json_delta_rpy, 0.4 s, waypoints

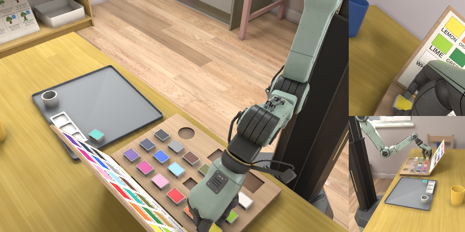R 605 278 909, 0 0 -100, 98 20 0, 13, tips 20 34 149, 21 78 150, 8 53 78, -14 51 69. Base. Camera 865 564 1607, -36 -64 -68, -87 49 0

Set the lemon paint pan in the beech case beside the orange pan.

{"arm": {"position": {"x": 0.1, "y": 0.1, "z": -0.1}, "grip": 0.12, "thumb": {"thumb_x": 0.5, "thumb_y": -0.6, "thumb_z": 0.0}, "index": {"index_x": -0.1, "index_y": 1.2, "index_z": 0.0}, "middle": {"middle_x": 0.0, "middle_y": 0.1, "middle_z": 0.0}, "ring": {"ring_x": 0.0, "ring_y": 0.0, "ring_z": -0.1}}}
